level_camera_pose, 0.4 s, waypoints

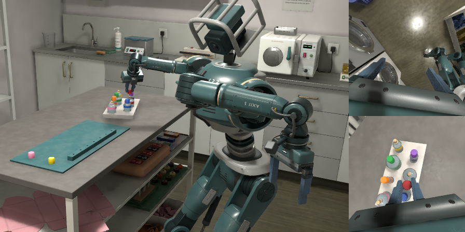R -221 578 2145, -19 87 46, 92 0 39, 23. L 312 503 943, 0 100 0, -39 0 92, 110. Base. Camera 706, 1 32 95, 100 -4 0
R445644786481587546592500539023 L578626486500600500461500592110 B500500500

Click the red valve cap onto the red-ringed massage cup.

R446648789482586547593499537000
